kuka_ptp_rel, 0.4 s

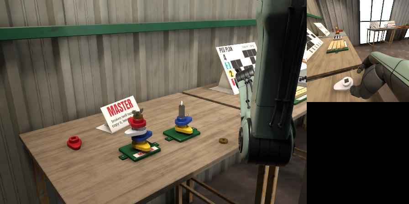R joints 39 -1 108 -29 -64 87, 458 -406 61, 55 -24 -80, -37 -93 2, 29, tips 19 23 149, 20 90 150, 8 52 89, -13 48 79. Torso joints 680. Base. Camera -238 414 427, 86 -42 -31, -44 -90 -3

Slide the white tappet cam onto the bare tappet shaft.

PTP_REL {A1 -0.27, A2 0.96, A3 -1.63, A4 -0.34, A5 0.42, A6 0.60}
GRIP(29.2)
